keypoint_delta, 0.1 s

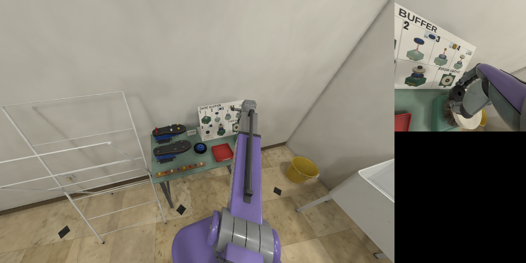R 321 630 757, 0 100 0, 32 0 95, 35, tips 15 20 122, 24 69 123, 6 70 123, -8 29 64, -17 31 57. Base. Camera 881, 0 70 71, 100 0 0

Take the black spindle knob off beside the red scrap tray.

R475510504498500517502500482t501511498i499494499m500493498r499501499l501500501 B500500500
